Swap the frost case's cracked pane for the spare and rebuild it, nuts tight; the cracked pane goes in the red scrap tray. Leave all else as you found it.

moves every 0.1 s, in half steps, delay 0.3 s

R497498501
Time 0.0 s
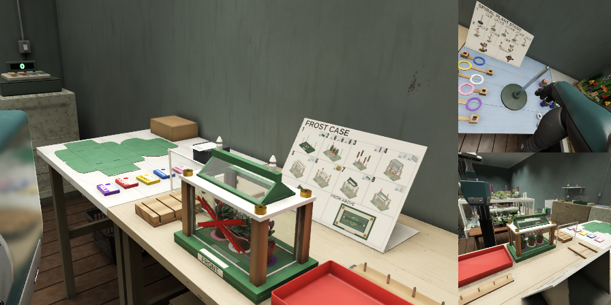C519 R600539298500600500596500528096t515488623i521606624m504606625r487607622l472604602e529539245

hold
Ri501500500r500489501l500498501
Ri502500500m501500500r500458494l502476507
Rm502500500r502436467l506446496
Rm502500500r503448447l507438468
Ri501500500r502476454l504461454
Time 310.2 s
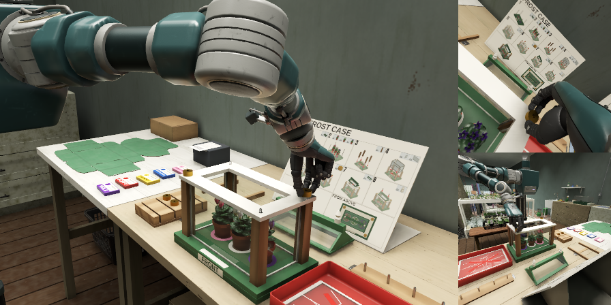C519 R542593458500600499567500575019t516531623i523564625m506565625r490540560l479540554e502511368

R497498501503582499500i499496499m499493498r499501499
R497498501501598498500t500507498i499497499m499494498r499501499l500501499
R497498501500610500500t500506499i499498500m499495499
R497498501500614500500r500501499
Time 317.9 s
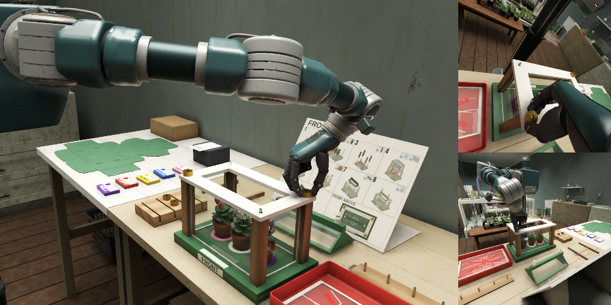C519 R544594458500600500400500507018t515530625i524561625m507564624r490543556l478542551e514522405

R496496501503500499500t501499500i500501500m500500499
R495496503501442498500t502498500i500502500m500501499
R495498503501402498500t502498500i500503500m500502500
R497498503501388498500t501498500i500503500m500503500
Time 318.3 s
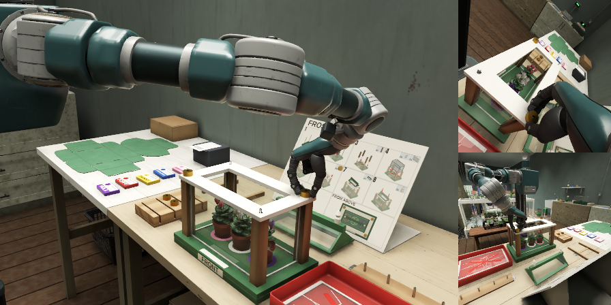C519 R543593458499600500427500568019t513529625i524561625m507565625r490543556l478542551e511521388

R497498501498384499500t499496499i500506500m500505500r500499502l500499501
R496496501498384499500i500506500m500503500r500497503l500499504
R494496498499384497500t499498499m500502501r500498506l500499503e501486559
R497498497499384497500r500499504l501499505
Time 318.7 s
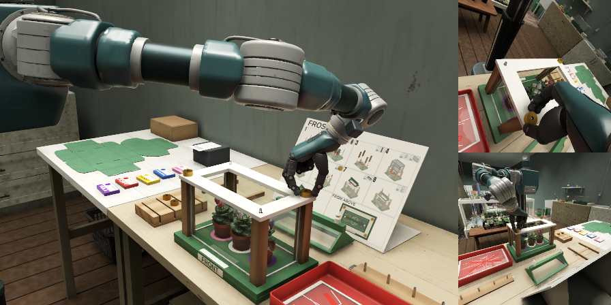C519 R543593458500600501401500515025t516525625i524564625m507567625r490543556l478542551e514523403

R498498499498384499500t500501500l500500503
R497498501498384499500r500500502l500500503
R497498501501384498500r500500502l500500502e503468491
R498498499501386498500r500500502
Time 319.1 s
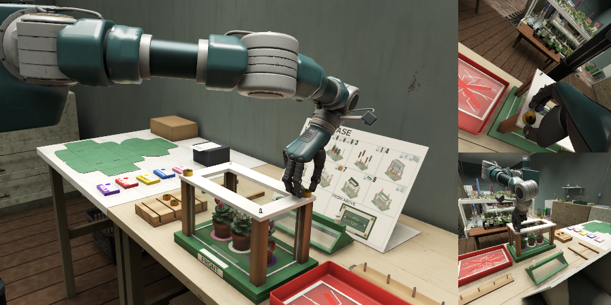C519 R543593458500600500424500435032t515523624i524570625m507570625r490540561l478540555e514520415

R496496499498388499500r500500502
R496498501498388499500r500500502l501500501
R497500501498386499500r500500502
R498498499498386499500l500499501
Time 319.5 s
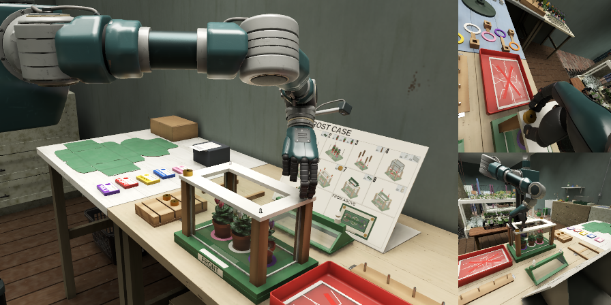C519 R543593458500600501502501400031t515524624i524570625m507570625r490540563l478540558e514514413

R498498499500388500500l500499501e487482420
R497498501500388500500e480502403
R497498501500386500500
R499500497501386498500
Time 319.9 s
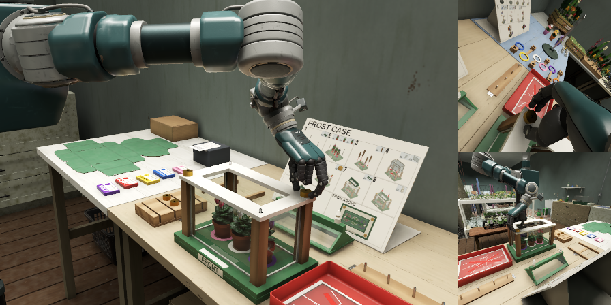C519 R543593458500600499577500436031t515524624i524570625m507570625r490540566l479540559e513509400

R498500499501392498500t500502500i500497500m500497500
R498500499500408500500t500504500i500498500m500498500l500500499
R499500502502420501500t500500501i500499500m500499500l501500500
R500500500502434501500t500504500i500496500m500496500
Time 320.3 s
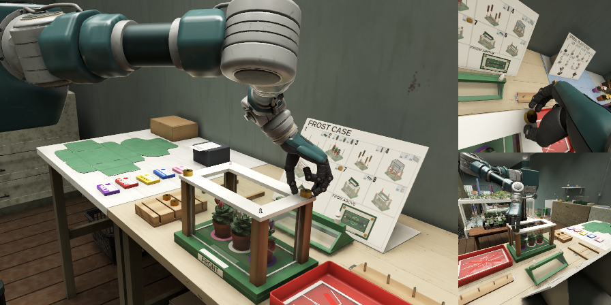C519 R543593458500600499599501517031t515524624i524570625m507570625r490540566l478539560e508510379

R500498500503464499500t500504500i500495500m500495500
Rt500506500m500495500
R498498499500500500500i500495500m499500500
Rt500499500i500495500
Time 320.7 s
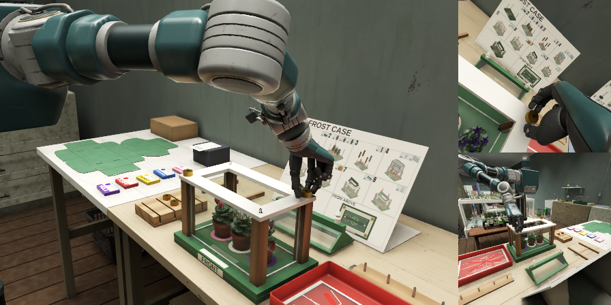C519 R543593458500600500570500571027t515526625i524568625m507568625r490540566l479539560e503510369

Rt500503499i500499500m500498499
Rt500508498i499498499m500495499r500500499l500500499
R496500499500508500500t501511497i499497498m500494498r500500497l500500497
R496500499500538500500t501513496i499495498m500494498e504518506
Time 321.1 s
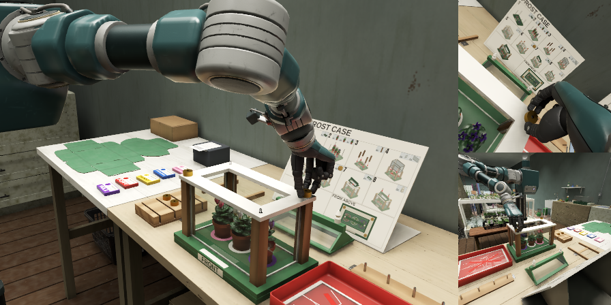C519 R543593458500600500567500574021t515528625i524562626m506566626r490540566l479539560e502510368

R498500499500568500500t501515496i499493498m500492497r500500497l501500497
R497498501500586500500t502517495i498491498m500491497r500500497l501501497
R497498501500598500500i498491497
R497498501500606500500t502518494i498490497m500490496r500500497l500500498
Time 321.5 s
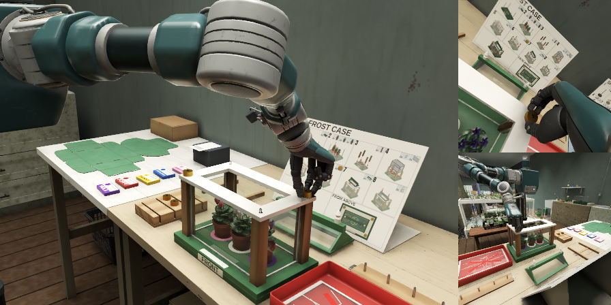C519 R543593458500600500580500560018t515531624i524563625m506564625r490540563l479539557e503511369

R497498501500608500500t502521492i498489496r500500497l500500498
R498498499500608500500t502523491i498489496m499489495l500500498
R496498499500608500500t503524491r500501498l500501498
R496498499500608500500i498489496
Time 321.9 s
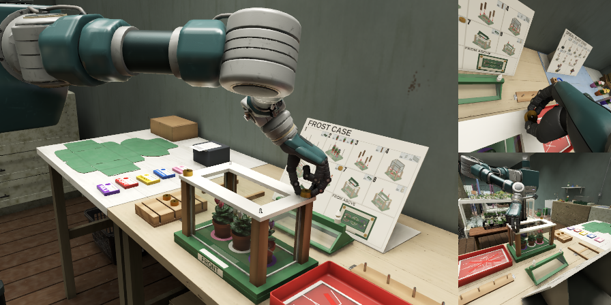C519 R543594458499600500600501490017t515531624i524562625m506564625r490540560l479540554e509513381

R496498499500606500500l500501499
R494498498499606502500r499501499l500501499e507508574
R494498498499606502500e503490566
R494498498500606500500e501486559
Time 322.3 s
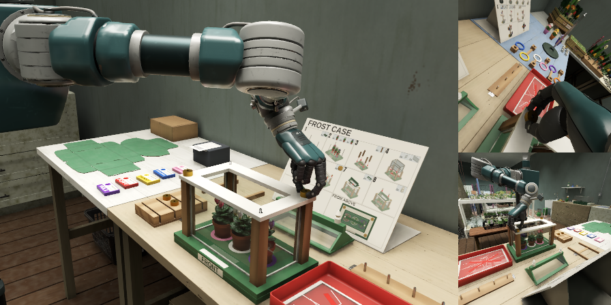C519 R543594458500600501562500421016t515532624i524562625m505563625r491541558l479540552e513517399

R492498497500608500500t501523492r500501499e499492548
R492496497500594500500
R492498497500568500500e499508516
R492498499502552501500e499506510
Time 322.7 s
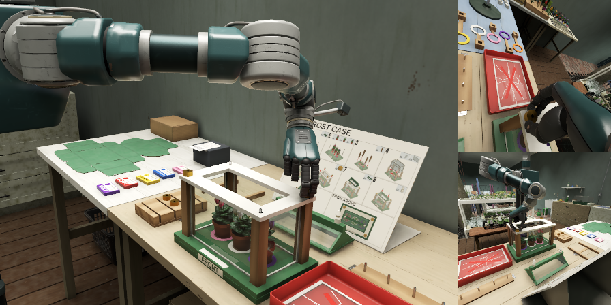C519 R544594458500600500496500400016t516532624i524562625m505563625r490541557l478541551e514516413

R492496499502546501500
R492498499502544501500
R492498499500544500500
R492498499500538500500
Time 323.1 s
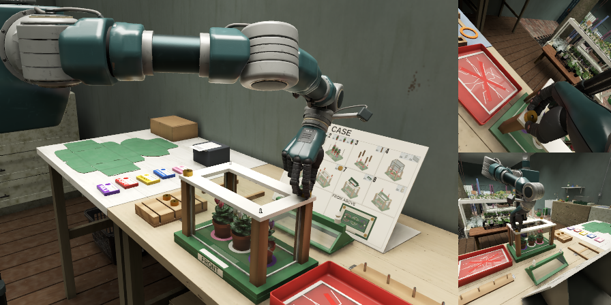C519 R544593458500600500439500421016t515531624i524562625m505562625r490542556l478541551e514517417

R492498499502528501500
R491498501502518501500t505525491r500501499
R491498501500514500500
R491498501500514500500
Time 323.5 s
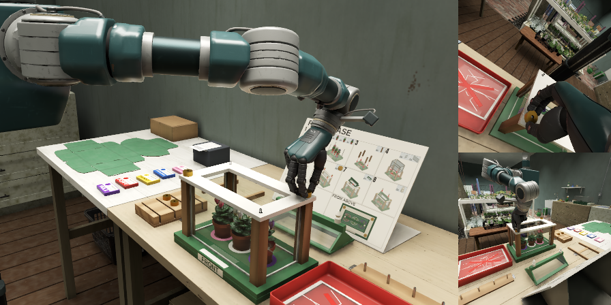C519 R544594458500600500418500443016t513530624i524561625m505562624r490542556l478541551e514519416

R491498501501514498500
R491498501503514499500
R494498500500496500500
hold
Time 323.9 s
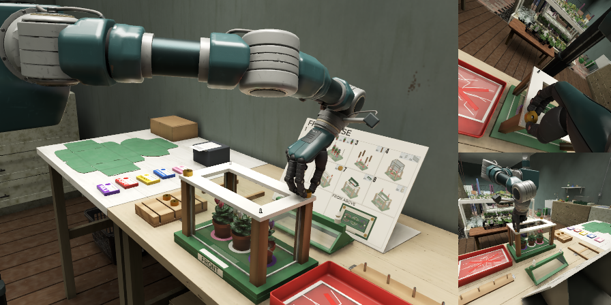C519 R544594458500600499412499453016t513530624i524561625m505562624r490543556l478541551e514519416

hold
hold
R494498500t506525491m501491497
R494498500502506501500
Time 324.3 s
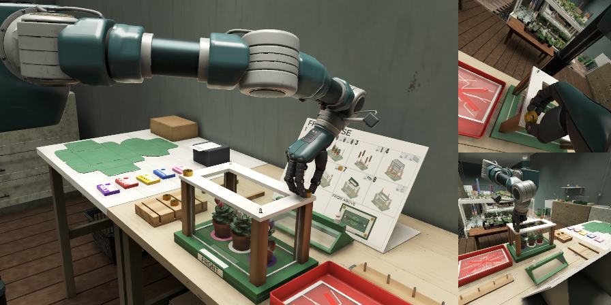C519 R544594458500600499412499453016t514530624i524561625m505562624r490543556l478541551e514520416

R491496501502524501500
R489494501503542499500
R489494501503550499500
R489496501503544499500
R490496499500524500500t509526490i497489496m499492496
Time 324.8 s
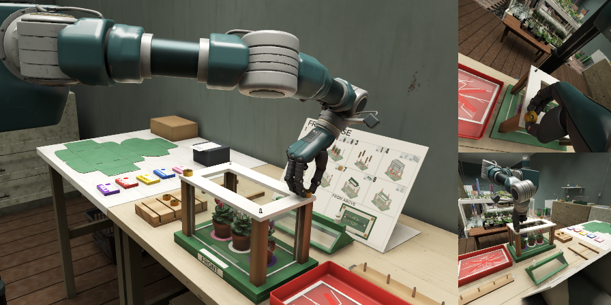C519 R544593458499600499408499461017t514530624i525561625m507562625r490543556l478541551e514520415

R492496499500508500500
hold
Rt512527491i498491497m499493497
hold
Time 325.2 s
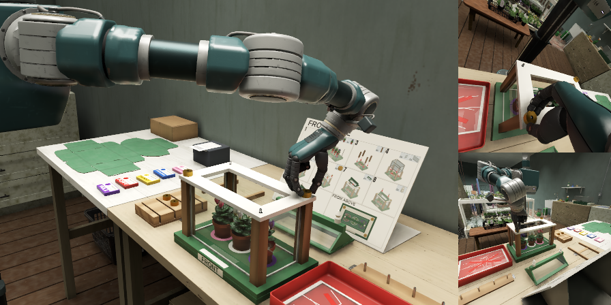C519 R543593458500600500401500489016t511529624i524560624m507561625r490543556l478541551e514521409

hold
R492496497503522499500
R492496497501542498500
R492496497501532498500t512527490
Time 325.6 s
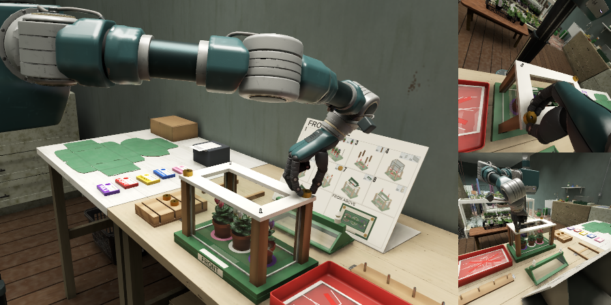C519 R543593458499600500401499490017t512529625i523560625m506561624r490543556l478541551e514521409

hold
hold
Rt511521493i499493497m500495498
R492494497t504507498i499498499m500498499
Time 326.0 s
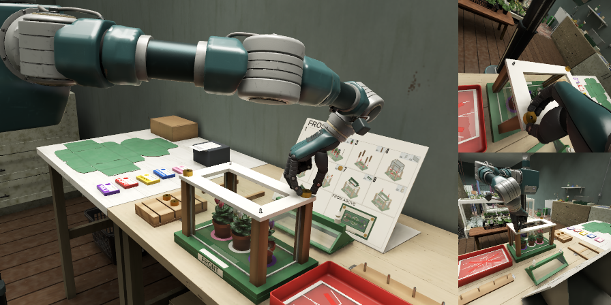C519 R543593458500600500400500509017t511529625i523560625m506560624r490543556l478541551e514521405

Rt500499500i500501500m500501500
Rt500499500i500502500m500502500
R495494496t501500500i500503500m500503500
Rt501500499i500503500m500503500
Rt502497499i500506500m500506500r500499501l500499501
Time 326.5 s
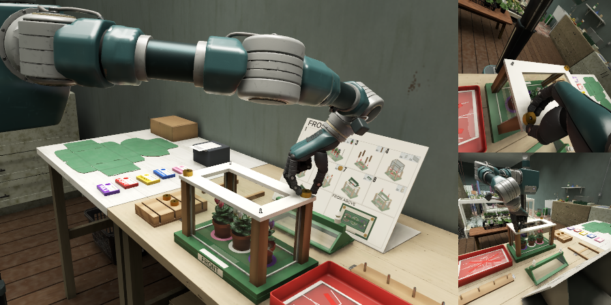C519 R543593458500600500400500510019t511526625i523560624m506560624r490543556l478541551e514521404

Rt504494500i500509501m500508501r500497503l501498503
R497500501t505495500m500507501r500500505l500498505
Rt503498500m500505501r500499504
R492484504500492500500t501501500r500500506
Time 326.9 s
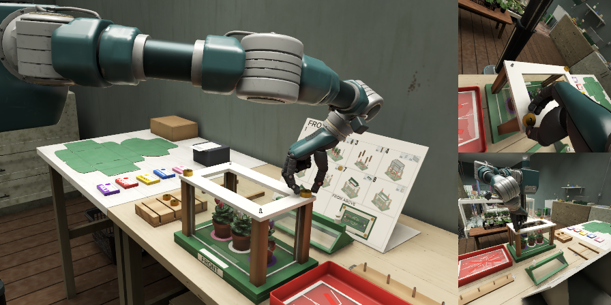C519 R543592458500600500401500510025t510524625i523563624m506564624r490543556l478541551e514521404

R484458511500474500500t500502500r500499505l501500502
R463454530500456500500t500501500i500501500m500501500r500500504
R434476552500440500500l501500502
R416494569498432499500r500500501l500500502e501490561
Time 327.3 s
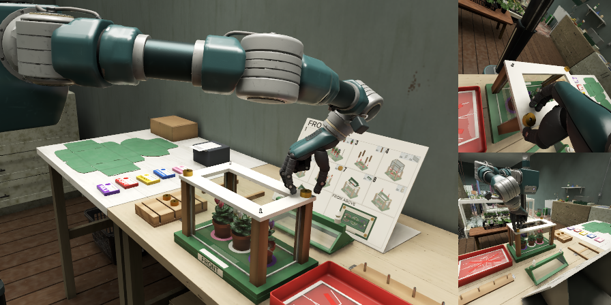C519 R542591458500600500400500508037t515520624i523572625m506572625r490541561l478539556e514520404

R412498574498430499500e497490571
R413498572500432500500e496490577
R413500572500432500500l500500501e490494579
R413500572500432500500e486496586
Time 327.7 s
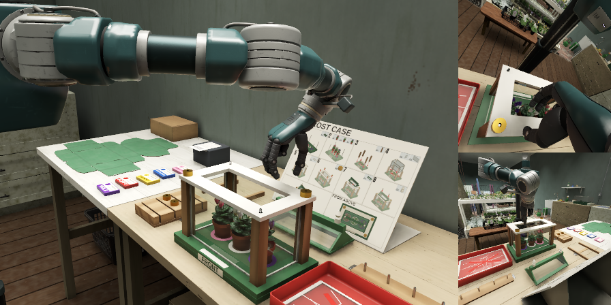C519 R530586468500600500406500467037t515521624i523573625m506573625r490541565l479539558e514517413

R413498572500432500500
R413498572500432500500t500499500i500501500m500501500
R411498571500430500500
R411498571500430500500
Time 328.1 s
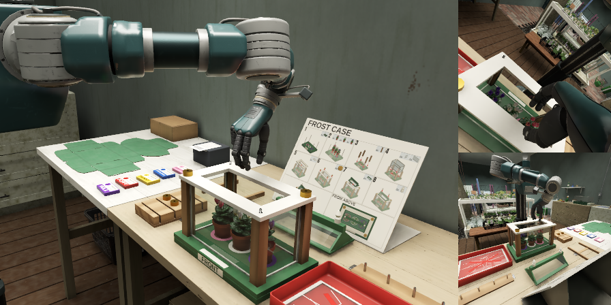C519 R512586484500600500435500424037t515521624i523573625m506573625r490540566l479539559e512515430

R413500572500432500500e443452601
R413500572500432500500
R413496572501432498500
R413502570500432500500e439516575
